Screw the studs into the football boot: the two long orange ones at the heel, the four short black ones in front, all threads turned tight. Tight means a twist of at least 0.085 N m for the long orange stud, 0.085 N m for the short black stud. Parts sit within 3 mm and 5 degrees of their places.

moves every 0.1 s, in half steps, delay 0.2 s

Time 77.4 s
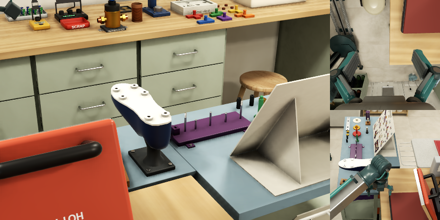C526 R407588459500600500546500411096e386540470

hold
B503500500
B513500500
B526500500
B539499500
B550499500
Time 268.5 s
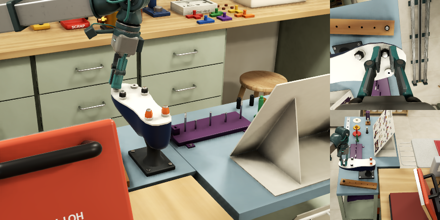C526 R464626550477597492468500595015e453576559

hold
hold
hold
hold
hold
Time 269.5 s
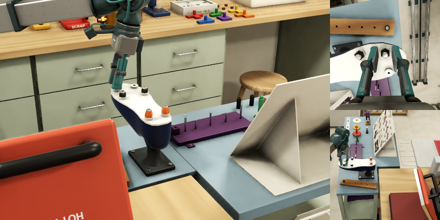C526 R464626550478597491462500593026e452576560

R498500502510358492500
R498500502514348492500
R500502500516346495500
R500502500518344497500
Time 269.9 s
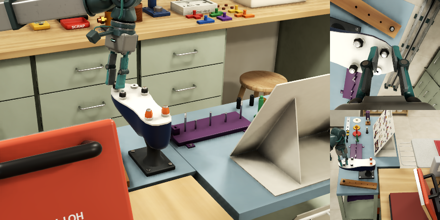C526 R464626550489598484415499552026e445575563

R502502498518344501500
R502500498518344505500
R502500498516346509500
R502502498514346510500
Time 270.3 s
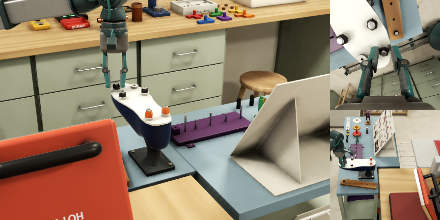C526 R464626550502600490404499472026e438575560

R502502500508344510500
R502502500504344508500
R502500500502344504500
R500500500502344502500
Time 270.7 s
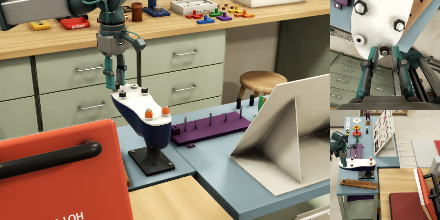C526 R464627550501600499456500410026e440575556

R500500500500344502500
R500500500500344500500
R500500500500344500500
R500500500500344500500
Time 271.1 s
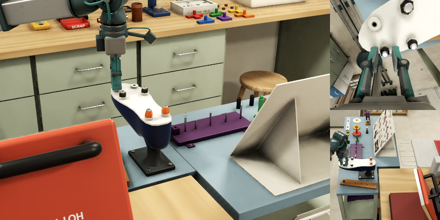C526 R464627550500600500537500407026e440575555

R500500500500344500500
R500500500500344500500
R500500500500344500500
R500500500500344500500
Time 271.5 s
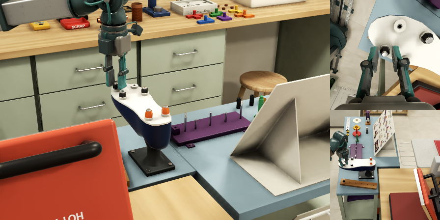C526 R464627550500600500593500465026e441575555

R500500500500346500500
R500500500500352500500
R500500500500392500500
R500500500500436500500
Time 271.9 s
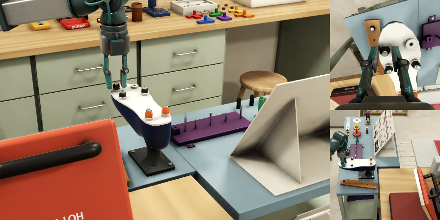C526 R464627550500600500589500545026e441575555

hold
hold
hold
hold
